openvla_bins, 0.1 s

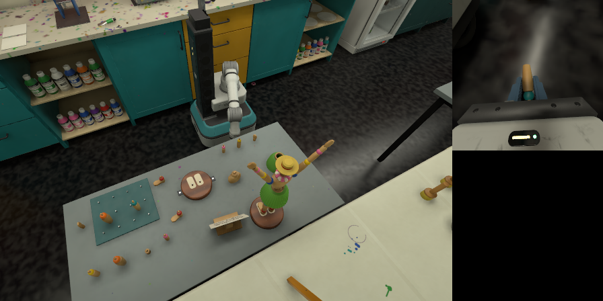R 153 58 1967, 42 9 90, 72 58 -39, 22. Base. Camera 1662, 1 -57 -82

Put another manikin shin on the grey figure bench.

128 126 125 128 128 128 1 128 128 128
